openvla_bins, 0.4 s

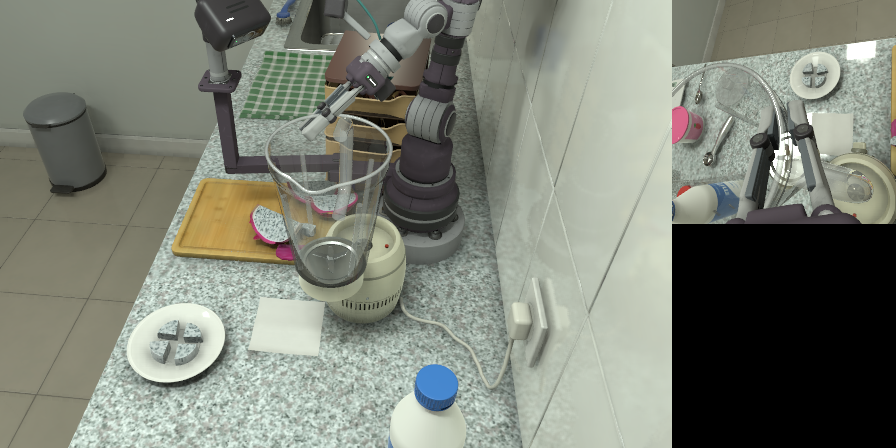R -28 -124 754, -72 67 16, -23 -46 86, 7. Camera 773, 0 -74 -67

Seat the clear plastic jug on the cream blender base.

156 97 160 129 138 137 1
